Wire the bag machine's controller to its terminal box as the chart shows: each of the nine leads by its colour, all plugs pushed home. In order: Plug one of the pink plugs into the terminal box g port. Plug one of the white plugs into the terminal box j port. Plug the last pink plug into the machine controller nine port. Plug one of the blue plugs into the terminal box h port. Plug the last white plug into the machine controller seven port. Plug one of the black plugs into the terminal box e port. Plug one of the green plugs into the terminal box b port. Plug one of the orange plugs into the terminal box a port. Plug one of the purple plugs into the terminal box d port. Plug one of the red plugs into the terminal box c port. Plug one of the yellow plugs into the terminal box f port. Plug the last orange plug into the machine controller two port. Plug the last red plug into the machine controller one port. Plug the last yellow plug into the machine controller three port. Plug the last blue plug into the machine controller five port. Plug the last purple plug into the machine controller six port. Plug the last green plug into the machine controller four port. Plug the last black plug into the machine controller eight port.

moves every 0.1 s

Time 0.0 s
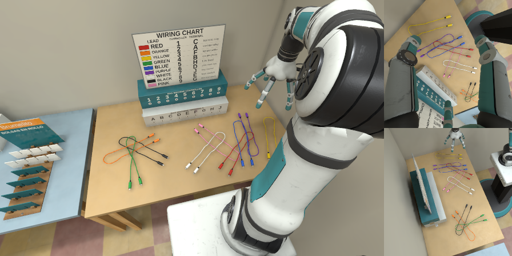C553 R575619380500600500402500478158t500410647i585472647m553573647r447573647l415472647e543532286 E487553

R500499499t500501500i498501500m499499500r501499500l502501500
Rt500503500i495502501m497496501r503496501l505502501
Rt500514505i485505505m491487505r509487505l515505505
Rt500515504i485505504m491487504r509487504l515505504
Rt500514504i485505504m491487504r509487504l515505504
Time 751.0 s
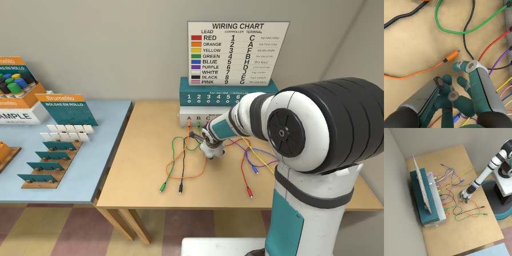C545 R522671375506594533599490511027t500524607i527491647m517524647r505490626l523509579e538538287 E500545

R485510496501486500500
R491511498501491500500
R497512500501496500500
R499509501
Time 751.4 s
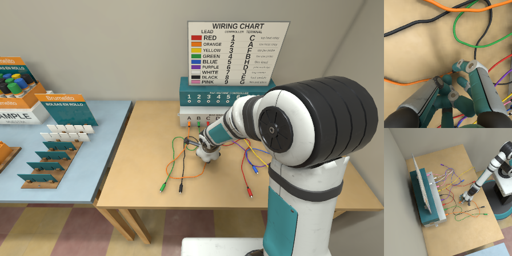C545 R518676375502594534596489525027t500524608i527491647m517524647r505490626l523509579e536540291 E500545

R500504502
R501500503
R502499502
R501499501
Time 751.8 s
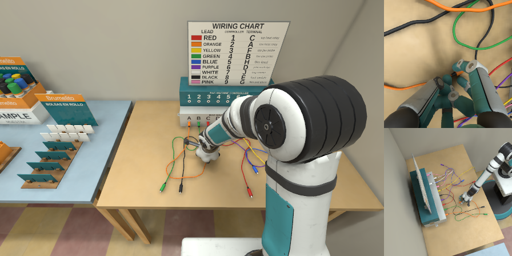C545 R518678376502594535596489525027t500524606i527491647m517524647r505490626l523509579e536541292 E500545

hold
hold
hold
Ri494502501m496494501
hold
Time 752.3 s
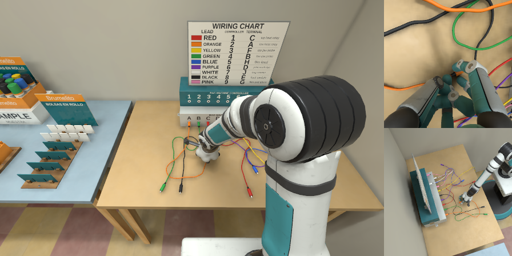C545 R518678376502594535596489525025t500524607i525492648m515522648r505490626l523509579e536541292 E500545

Ri494502501
Ri494502500m496494500
Ri494502500m496494500
Ri494502500
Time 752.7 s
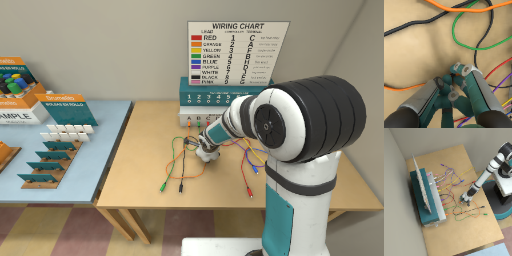C545 R518678377502594535596489525021t500524607i520493649m511517649r505490626l523509579e536541292 E500545

Ri494503500m497494500
Ri494504500m498493499
Ri495505499m499492499
Ri495505499m499493499
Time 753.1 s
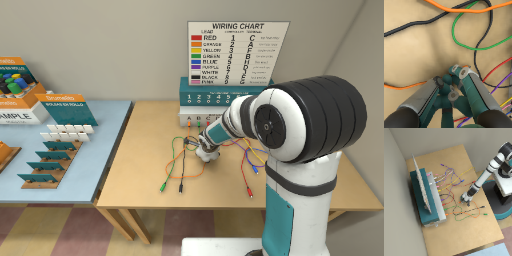C545 R517677377502594535596489525018t500524608i516494650m509512649r505490626l523509579e536541292 E500545

Ri493506498m499493499
Rm498491497
hold
Rt500504493i495506497m499492497
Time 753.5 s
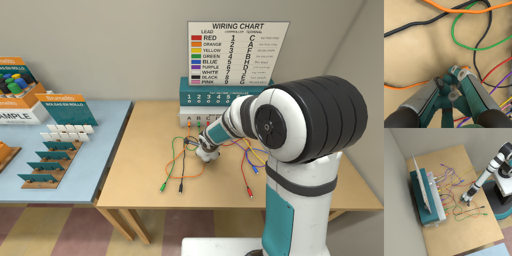C545 R517677377501594535596489525016t500524606i515495651m508511650r505490626l523509579e536540292 E500545

R502499499t500504493
R502496499t500504494m500493498
R501493500i496506498
R500490501i497506498
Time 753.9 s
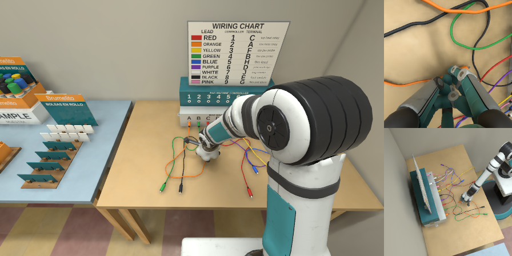C545 R518675377502594535596489525016t500525607i514494651m507511650r505490626l523509579e536540291 E500545

R500487502i496506498
R500486502t500503493
R500490502t500503493i495506498
R500494501
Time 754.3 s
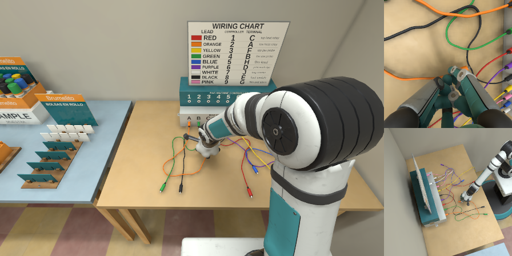C545 R517671378502594534596489525016t500524606i514494651m507511650r505491626l523509580e537539289 E500545

hold
hold
hold
hold
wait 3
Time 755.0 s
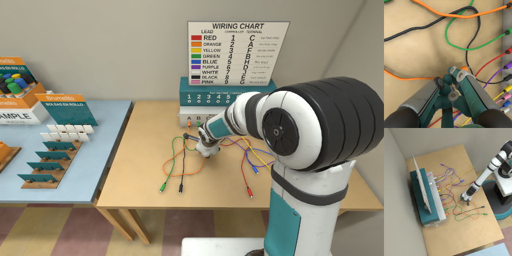C545 R517671378502594535596489525016t500524605i513495651m507511650r505490626l523509579e537539288 E500545

R500492507500499500500
R498485515499499500500
R497481521499499500500
R497478525499498500500
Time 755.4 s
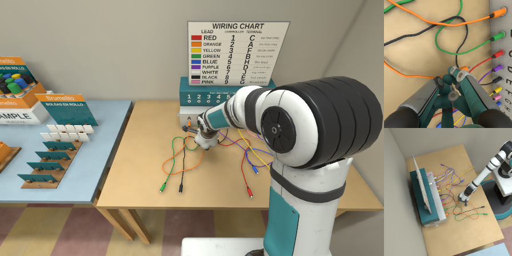C545 R516664385501594534596489527016t500524606i513495651m507511650r505490626l523509580e537539289 E500545

R497476526499498501500
R497475526499498501500
R496475526499498500500
R496476527499498500500
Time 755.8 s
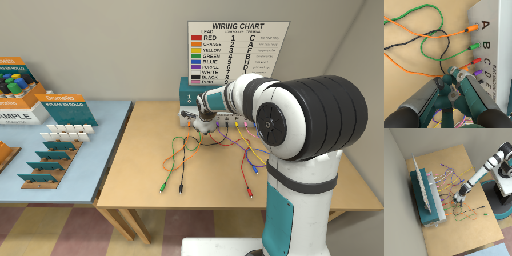C545 R514654397500595531595490530016t500524606i513495651m507511650r505490626l523509579e537541293 E500545

R497478528499498500500
R497479528500498500500
R497480529500498500500
R496480530500498500500
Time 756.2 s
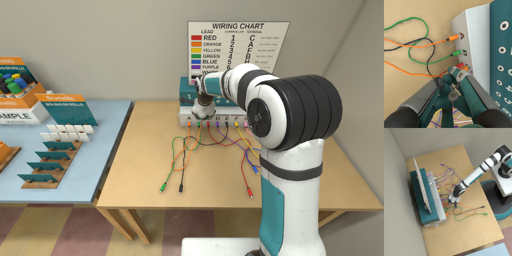C545 R512645411499595530594491533016t500524605i513495651m507511650r505490626l523509580e536544300 E500545

R496481530500498500500
R497482530500498500500
R497486531500498500500
R497493530500498500500
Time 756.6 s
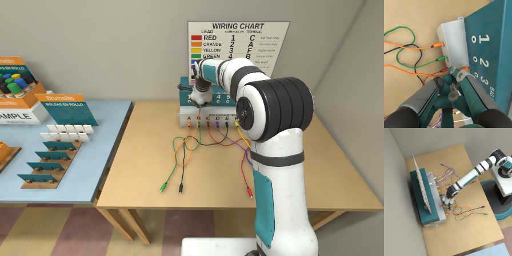C545 R510639424498596529593491536016t500524606i513495651m507511650r505490626l523509579e534550309 E500545

R498509521
R500523510
R501524503
R501518501
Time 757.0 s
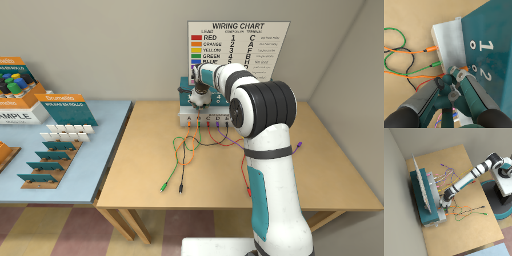C545 R510648429498596529593491536016t500524605i513495651m506511650r505490626l523509580e533556315 E500545

R501510500
hold
hold
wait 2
R501501497
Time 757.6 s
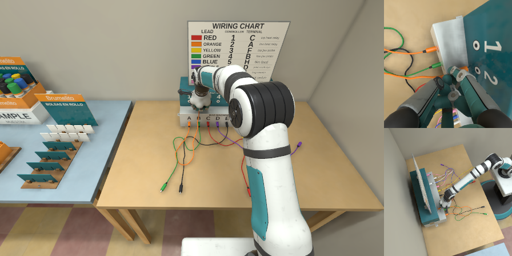C545 R510649429498595530593491536016t500524605i513495651m506511650r505490626l523509580e533557316 E500545

R501503496
R501503497
R501502498
R501501498
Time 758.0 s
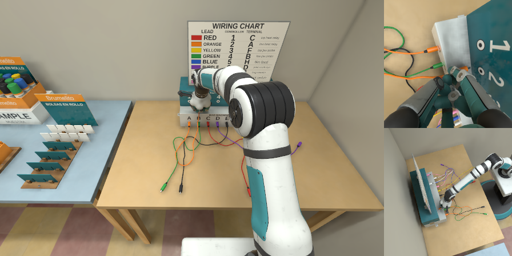C545 R510651428498595530593491536016t500524606i513495651m506511650r505490626l523509579e533556316 E500545

hold
hold
Rt500504494i507500501m504505501
Rt500503493
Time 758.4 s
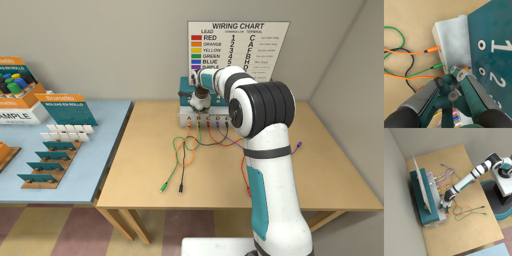C545 R510651428498595530593491536017t500524605i515495651m508512650r505491626l523509580e533556316 E500545

Ri507501501m504505501
Rt500503493i507499500m503504500
Ri506498500m500501500
Rt500504494i506497500m499499499
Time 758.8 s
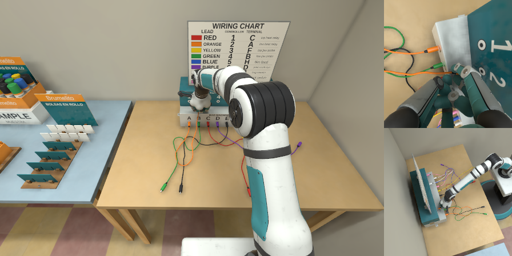C545 R510651428498595530593491536020t500524606i523494652m511516650r505490626l523509579e533556316 E500545

Rt500504494i504497499
Rt500504494i501499499m500499498
Ri498500498m503502499
Ri496501497m504504500
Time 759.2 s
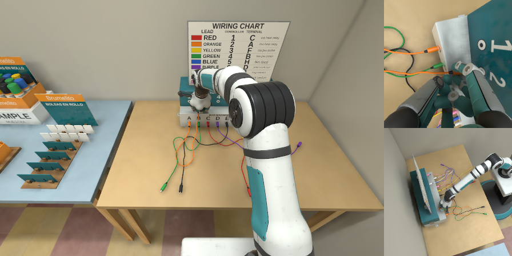C545 R510651428498595530593491536020t500524608i524492650m511515649r505490626l523509579e533556316 E500545

Rm502503499
Ri496501497m501501498
Rm500499498
hold
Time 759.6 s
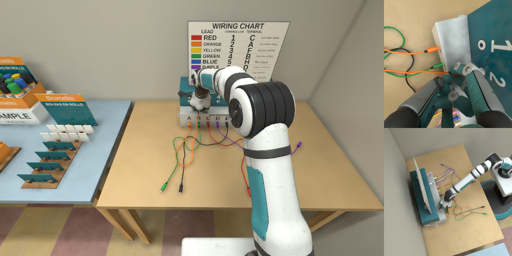C545 R510651428498595530593491536021t500524606i520494647m512517647r505490626l523509579e533556316 E500545

R501500499
R500501500
R500501501
R501500502
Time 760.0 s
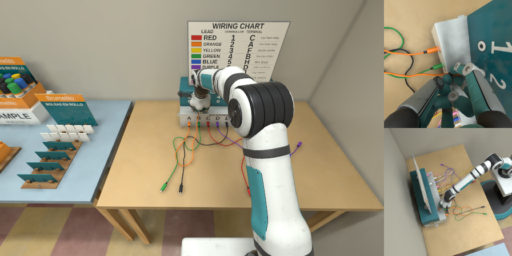C545 R509652429498595530593491536021t500524608i519493647m512516647r505490626l523509579e532557317 E500545

R501500502i500501500
R501501502m499500499
Ri501502500
Ri501503500
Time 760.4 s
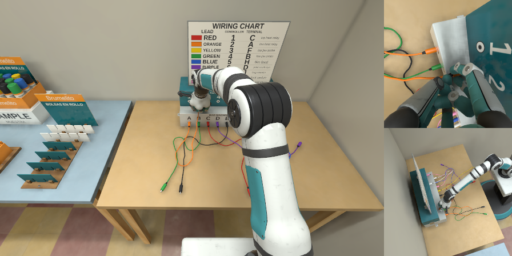C545 R509652430498595530593491536021t500524606i519493647m511517646r505490626l523509579e532558317 E500545

Rm501500500
Ri501503500m502500500
Rm502499501
Rm503498501
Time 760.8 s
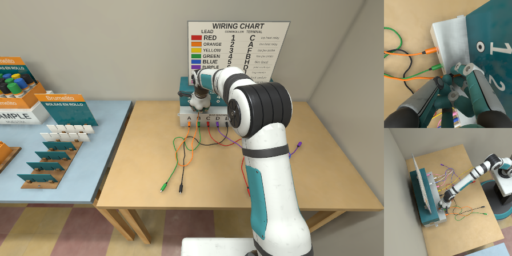C545 R510652430498595530593491536022t500524607i520495647m512517647r505490626l523509579e532558317 E500545

hold
R501500499502500501500
R501501498506501501500
R501502498508501500500
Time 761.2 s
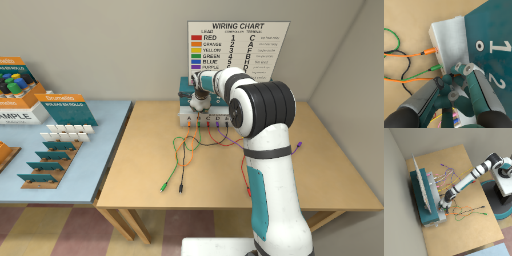C545 R510653430498594535593489535022t500524606i521494647m513517647r505490626l523509579e533556316 E500545

R500502498508501500500
R501503497508501501500
R501503497508501501500i498499500m498499499
R501503497507501500500i497499499m497498498
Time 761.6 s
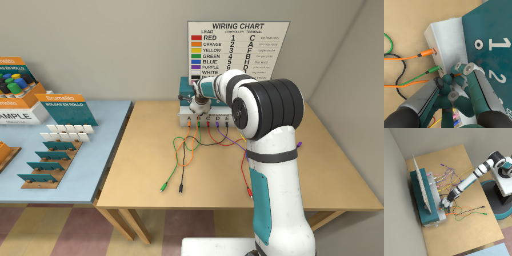C545 R510654429498589546594486532022t500524607i521493647m513517647r505490626l523509579e533553312 E500545

R500504498507501500500i495498499m495498497
R500502498505501501500i494500498m496497497
Ri494502498m497496498
Ri494503498m500496499
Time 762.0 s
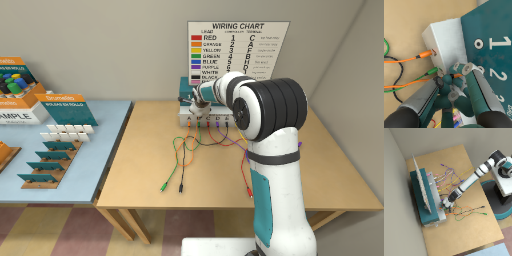C545 R509654429498586552594485530020t500524607i519492647m509517645r505490626l523509579e533551310 E500545

Ri495505498m503496501
Ri496507498m506496502
Ri497508497m508495502
Ri497508497m509495501
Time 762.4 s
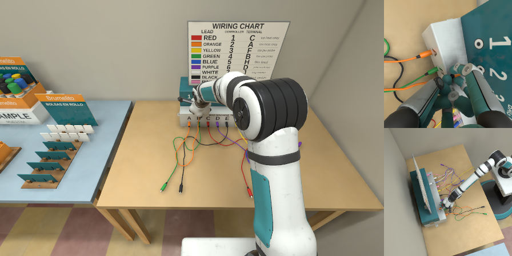C545 R509654429498586552594485530022t500524607i519493647m513517648r505490626l523509579e533551310 E500545

Ri498509496
Rm505493498
Rm502493497
Rm500493496
